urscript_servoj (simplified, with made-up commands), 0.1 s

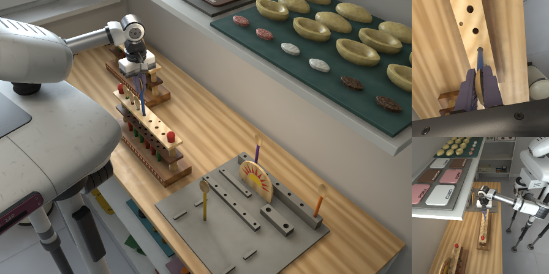R joints -90 109 72 114 65 98 -107, 599 190 307, -1 0 -100, -98 22 0, 9. Torso joints 677. Base. Camera -81 -675 1101, 55 47 -69, 65 -76 0
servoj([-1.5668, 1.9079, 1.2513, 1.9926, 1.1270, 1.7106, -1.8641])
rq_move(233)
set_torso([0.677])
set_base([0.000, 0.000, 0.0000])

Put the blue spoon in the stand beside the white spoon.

servoj([-1.5713, 1.8828, 1.2902, 2.0264, 1.1640, 1.6758, -1.8731])
rq_move(254)
